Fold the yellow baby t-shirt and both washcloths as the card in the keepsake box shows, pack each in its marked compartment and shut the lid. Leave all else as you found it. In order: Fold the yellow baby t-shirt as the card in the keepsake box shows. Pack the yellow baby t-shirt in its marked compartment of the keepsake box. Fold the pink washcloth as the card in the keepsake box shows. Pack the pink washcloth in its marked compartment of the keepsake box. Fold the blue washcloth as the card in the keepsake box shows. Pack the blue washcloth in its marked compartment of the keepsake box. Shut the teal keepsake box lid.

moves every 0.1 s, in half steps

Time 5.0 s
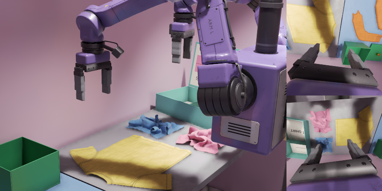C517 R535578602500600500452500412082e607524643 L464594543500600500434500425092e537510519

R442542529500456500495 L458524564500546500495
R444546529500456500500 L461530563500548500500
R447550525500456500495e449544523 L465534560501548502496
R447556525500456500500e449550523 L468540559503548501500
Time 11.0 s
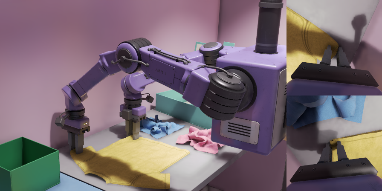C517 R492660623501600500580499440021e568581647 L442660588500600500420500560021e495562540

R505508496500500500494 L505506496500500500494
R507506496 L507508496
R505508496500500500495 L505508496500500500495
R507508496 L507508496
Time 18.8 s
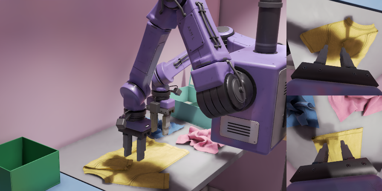C517 R517646603500600500580500440041e579567655 L495646549500600500420500560041e525516525

R500468500e500468500 L500468500e506468504
R500450500e500452500 L500448500e506452500
R500438500e500442500 L502438499e507442496
R500436500e500440500 L502436499e506440494
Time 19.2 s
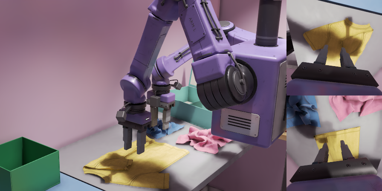C517 R517641603500600500580500440041e579560655 L495640549499600500420500560041e526509525

R500438500e500440500 L502440499e503442497
R500442500e500444500 L500444500e501444497
R500448500e500448500 L498448501e498448501
R500450500e500448500 L498450501e498448501
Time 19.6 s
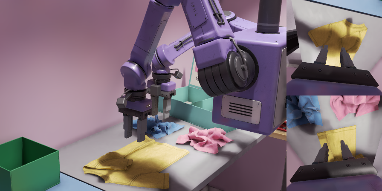C517 R517629603500600500580500440041e579551655 L495629549499600500420500560041e527500524

R500450500e498448501 L500450500e499448503
R500456500e497452499 L500456500e496450506
R500468500e497464499 L502470499e492462509
Re498482501
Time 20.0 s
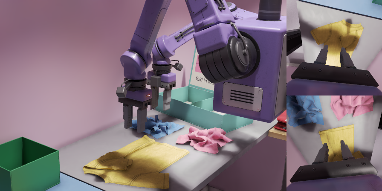C517 R517622603500600500580500440041e579543655 L495622549499600500420500560041e526492525

R500496500 L500496500
hold
hold
hold
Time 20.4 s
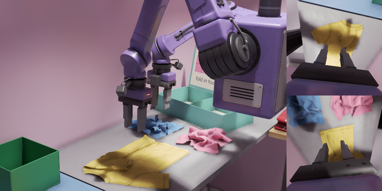C517 R517622603500600500580500440041e579542655 L495621549500600500420500560041e525491526

R511508490 L511508490
R524520482 L524520482
R537536471 L541536470
R547548464e498518501 L549548463
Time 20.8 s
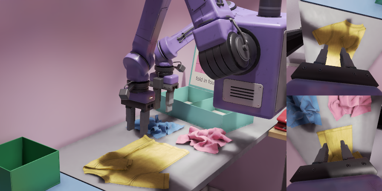C517 R520624601500600500580500440041e579543655 L498624546499600500420500560041e524492526

R550556461e496528501 L556558459
R551562463 L556562459
R547564464500502500500 L553564462
R544568467 L549568463
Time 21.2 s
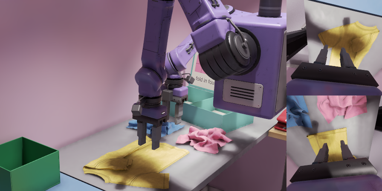C517 R529634595500600500580500440041e578547655 L507634540499600500420500560041e519496530

R541570470e487540494 L546570466
R539572473 L544572467
R534574476 L541574470
R531574479e491550490 L538574473
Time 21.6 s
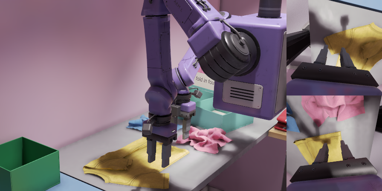C517 R534645591500600500579500439041e576554653 L514645535500600500420500560041e511507536

R524566484 L529566478
R518552490 L520552485
R509532495 L512532492
hold
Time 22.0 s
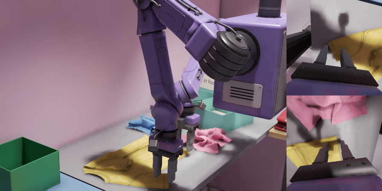C517 R538656588500600500579500439041e575560652 L519656532500600500420500560041e505518541

hold
R502500499
hold
hold
R500502500 L500502500
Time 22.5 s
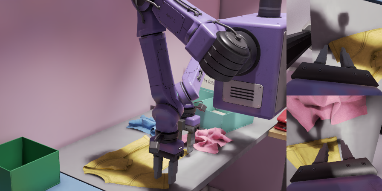C517 R539656588500600500579500439041e575560652 L519656532500600500420500560041e505519541

R502506499 L501506497502502499500
R504510501 L503510497
R506514500500498500500 L505514496
R506512500 L505514496499500498500
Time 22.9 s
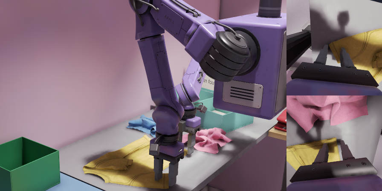C517 R539658588500600500580500440041e575561652 L520658531500600501421499561041e504521541

R506510500 L504510499
L502506499e491508497
hold
hold
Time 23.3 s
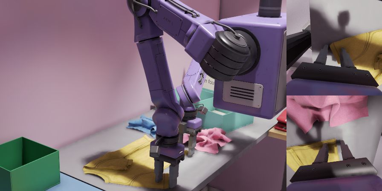C517 R540659588500600500580500440041e575562652 L520659531501600500420500561041e502523541

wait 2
R500500500
R500502500 L500502500
R500506500
R500506500 L500504500
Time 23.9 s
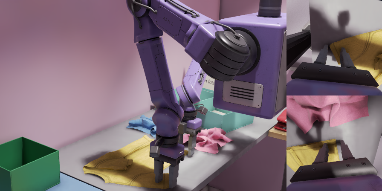C517 R540659588500600500580500440041e575562652 L520659531500600500420500561041e502523541

R500508500 L500504500
R500506500 L500506500
R500508500 L500506500
L502506499
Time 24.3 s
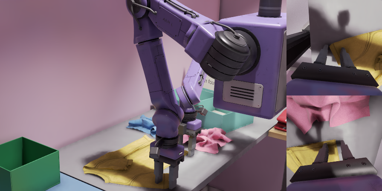C517 R540660588500600500580500440041e575562652 L520660531500600500420500561041e502524541

R500506500499500498494 L500506500500500500493
R498506501 L498504501
R495506504499500498488 L496504501500500500494
R495504504 L493504504
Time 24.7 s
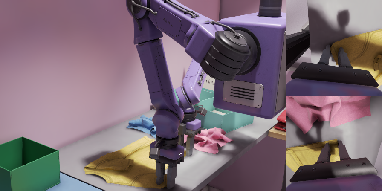C517 R539660589500600500580500440028e574562651 L520660531500600501420500561028e502524541

R494504506499500498493 L493504504499500498493
R492504507 L491504505
R492506507500500500494 L491504505499500498494
R492506507 L490504507
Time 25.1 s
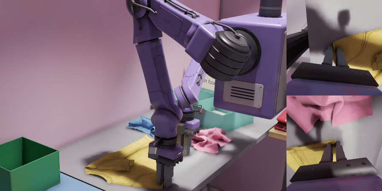C517 R539660589500600500580500440015e574562651 L519660532500600501421500561015e501524541

R492504507500500500495 L490504507500500500495
R490504509 L490504507
R490506509499500498495 L490504507500500500495
R490506509500500500495 L490504507500500500495
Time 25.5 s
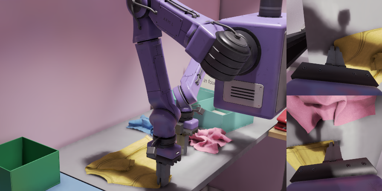C517 R537660590500600500580500440003e574562651 L518660533500600501421500561004e502523541

R492504507 L490504507
hold
hold
R497506503
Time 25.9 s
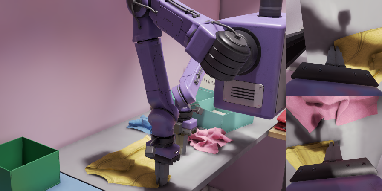C517 R537660591500600500580500440003e574562651 L517660534500600501421500561004e502523541

hold
hold
R499502503499500496500 L494494502497500499500
R497498503496500495500 L491480505496500495500
R496492506493500492500 L487464511493500492500
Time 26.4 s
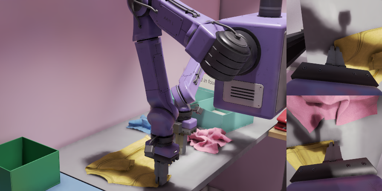C517 R536660591501600500580499440003e574562651 L516659534501600500421501561004e502522541

R494486506493500492500 L483452514493500490500
R496482506493500490500 L480446517493500490500
R495480504493500490500 L476446518493500490500
R492480507490500489500 L471450522490500489500
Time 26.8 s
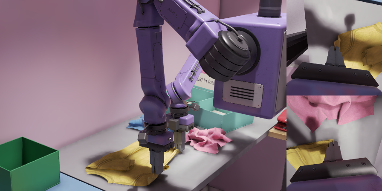C517 R536658592507600495580492440003e575560652 L513651536507600496421508561004e507512538

R490482507490500489500 L466454526490500489500
R490484507490500489500 L463458529490500489500
R490486507490500489500 L462460531492500488500
R490486507493500490500 L460466532492500488500
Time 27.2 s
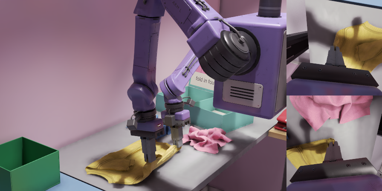C517 R534655593513599490579483441003e576560653 L507644541513599490422517560004e511507536

R488488508493500490500 L458470532492500488500
R488490508492500488500 L454476534491500490500
R487492511490500489500 L453482536491500490500e499512511
R487496511490500489500 L453488536491500490500e492522513
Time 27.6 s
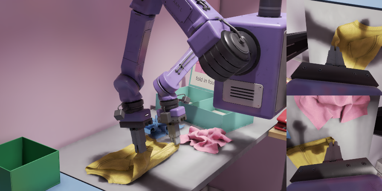C517 R532653594520597485578475442003e575560652 L500639546520597486423524559004e511507536

R489498510490500489500 L453494538492500488500e483530514
R489500510492500488500 L453500536492500488500
R487500511492500488500 L451504537492500488500
R487500511493500490500 L453510536492500488500
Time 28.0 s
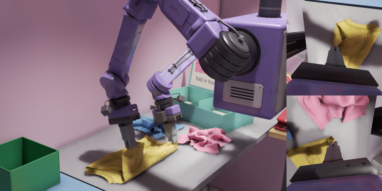C517 R530653596525595481576468443003e574561652 L493639552525595481424532557004e507512538

R488502508491500490500 L453516536490500489500
R488504508490500489500 L457524535490500489500
R490506507490500489500 L458528532490500489500
R490508509491500486500 L462534531492500488500
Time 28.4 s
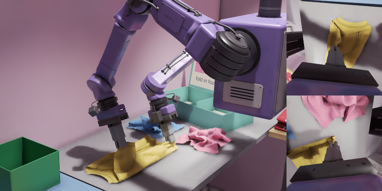C517 R528653597531592476574461445003e573564650 L485641557532592476427540556004e502522541

R490512507492500488500 L463540529492500488500
R492514507491500486500e488528483 L468546525492500488500
R492514507490500489500 L473548519490500489500
R495512504490500489500 L480544515493500490500
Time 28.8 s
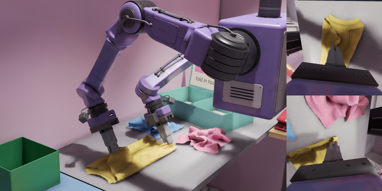C517 R526655599539587471570451447003e571567647 L478649562540587471431549553004e497537542

R497508503493500492500 L487534511494500494500
L493522504497500497500
R500502500
hold
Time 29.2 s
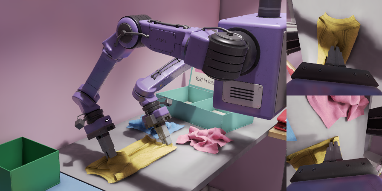C517 R525656599542585468568447449003e570569646 L477653564543585469433553552004e495545543

hold
R500500500500500500515 L500500500500500500514
hold
L500498500
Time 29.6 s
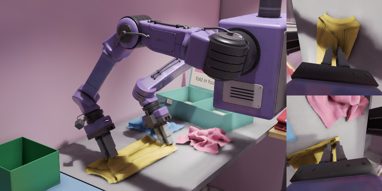C517 R526656599542585468568447449018e570569646 L476654564542585469432553552018e495545543

hold
hold
hold
R500498500
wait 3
R490498507504500507503 L489498510504500507503
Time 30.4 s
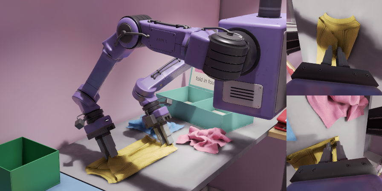C517 R525656599542585468568447449018e570569646 L476653564542585469432553552018e495545543

R480494517511500513506 L476496518511500513507
R471486522518504522500 L466490526518504522500
R471478522523510526505 L463482529523508526504
R475466519528516529500e516452524 L465470528528514529500
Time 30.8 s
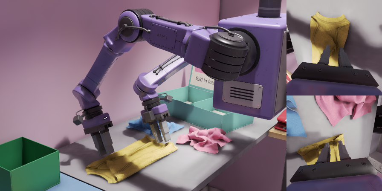C517 R521654602531592476572461442029e571565648 L471652568531592476428539558029e496541543

R480456517530520528504 L470460524530520528504
R487450511528526522500 L480454517527528525500e525420494
R494452506523532520503 L489454512523534520503e527428491
R503454503519538515500 L497454511519538515500e527436491
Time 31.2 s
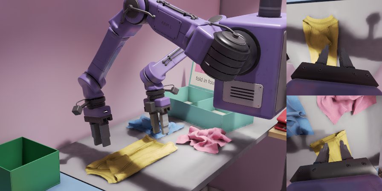C517 R519646604515598488566481427036e574556652 L468645571515598487435519573036e500528542

R513456502516542512504 L502454512516540512504e521442487
R521456500514544510500 L507456517514542510500
R531458498514544510503 L510456518514544510504
R538458494514542510500 L515456520514544510500
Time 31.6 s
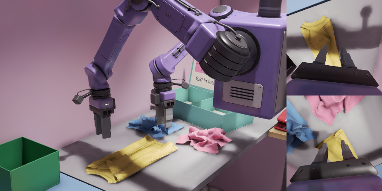C517 R522639604506600494546492412043e577547654 L469637573506600493454509588044e503519540

R544462494514542510500 L518458522514542510500
R540468493511536507500e521458506 L517464520511536509500
R534478495508528506500e519472507 L513472515509528508500
R522488497505516503500 L509484510
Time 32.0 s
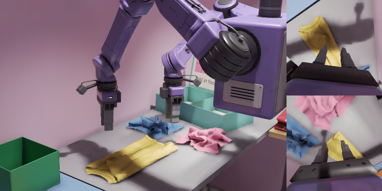C517 R529634603500600499528499404043e581539656 L471631576500600499472501596044e507512537

R510496499503508501503
hold
hold
R500498500
hold
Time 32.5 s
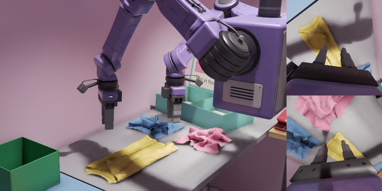C517 R529634603500600500526500403046e582538656 L472631577500600500474500596044e507511537

hold
R500500500
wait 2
B500500505
B500500519
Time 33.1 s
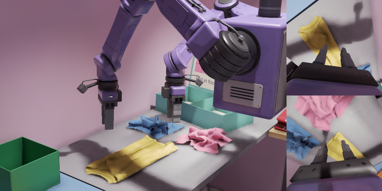C517 R529633603500600500526500404046e581538656 L472631577500600499473500596044e507511537

L499500498 B500500538
R499500496 L496500495 B500500552
R496500495 B500500556
B500500549
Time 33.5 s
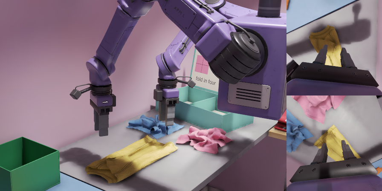C517 R521634593500600500539500408046e566538652 L467631559500600499461500592044e508511525

B500500534
B500500515
R504500505 L504498507
hold
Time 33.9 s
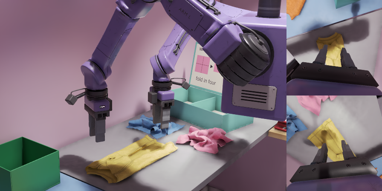C517 R517633588500600500545500411046e558538650 L466631550500600500455500589044e508511519

hold
hold
hold
hold
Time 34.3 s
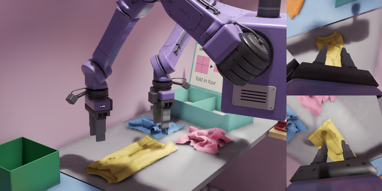C517 R517634589500600500544500410046e558538650 L466631551500600500455500589044e508511519

hold
R500502500
R500512500e500512500 L500512500e500512500
R500528500e500528500 L500528500e500528500
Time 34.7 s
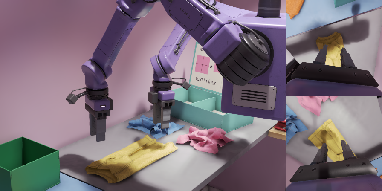C517 R517634589500600500544500410046e558539650 L466631551500600499455500589044e508511519

R500546500e500546500 L500548500e498546501
R500560500e497556499 L500560500e497556503
R500562500e497556499 L500562500e497558503
R500558500e497554499 L500558500e498556501
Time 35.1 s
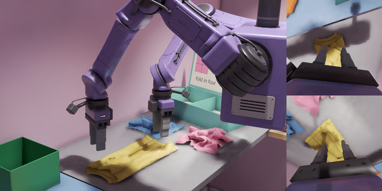C517 R517643589500600500544500410046e558547650 L466640551500600499455501589044e508520519

R502544499e503548501 L500544500e503548497
R502526499e505534503 L500526500e505532496
hold
hold
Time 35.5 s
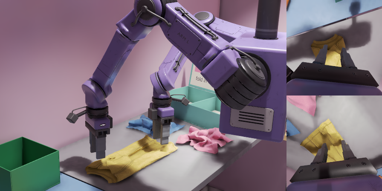C517 R518648589500600500544500410046e559553650 L466646551500600499455500589044e508526519

hold
hold
R506498500500508500500 L504498518500508500500
R517496501500516500500 L510494539500516500500
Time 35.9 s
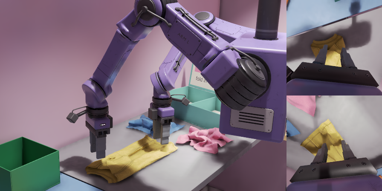C517 R518648589500600500544500410046e559553650 L466646552500600500456500590044e508526519

R528492503500528500500 L520488567500528500500
R535492505500536500500 L526486586500536500500
R538492507500540500500 L533488595500542500500
R537492509500542500500e521484512 L537490595500542500500
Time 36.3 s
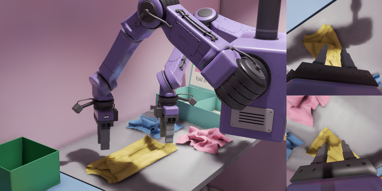C517 R524647590499600500524500403046e561550651 L470644566500600499476501597044e510528524

R532494509499542498500e519488513 L541492594500544500500e501522523
R528496510499544498500e518490511 L543494593502544499500e492526515
R524498509500544500500e514488506 L546496590502544499500e489530512
R520498510500542500500e514488506 L547498588502542499500e490534514
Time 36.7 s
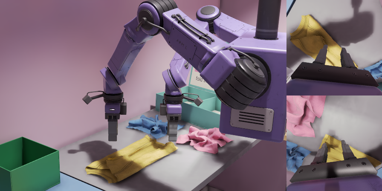C517 R528646591500600500499500400046e564548653 L477643582500600499501501600044e510532527

R516498510502542499500e512488505 L552498584500542500500e488538516
R514500510502542499500 L554500583500542500500e492542521
R510500511501542502500 L558502582499542498500e493548523
R506504511501542504500 L561508579501542496503e492558528
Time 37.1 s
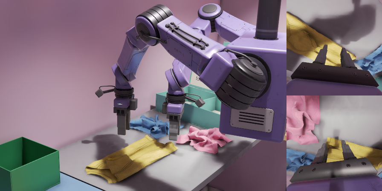C517 R530646593499600500475500403046e566546654 L486643596500600499525501597044e509539531

R500510513502542506500 L566518575498542492500e492572526
R494518514504542507500 L571528572498542492500e497580530
R489524518504542507500 L576538566498542492500e500592534
R487528519504540507500 L577542561498540492500e509596533
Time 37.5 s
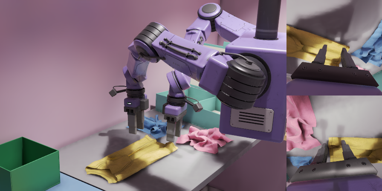C517 R530649595496600503455501411046e566545654 L496646606504600497546501589047e508552536

R488524516502534508500 L567540552498534492500e513592527
R490520514504526505500 L552532538498526494500e516572524
L532520521e511542513
R495504504501508502500
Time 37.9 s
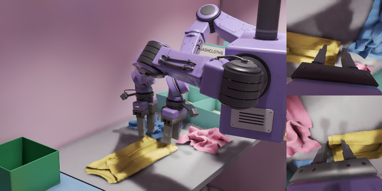C517 R528652598494600505440500420046e564547653 L506652614507600494560500580047e510565540

hold
hold
hold
R502500499
R502504499 L500502500
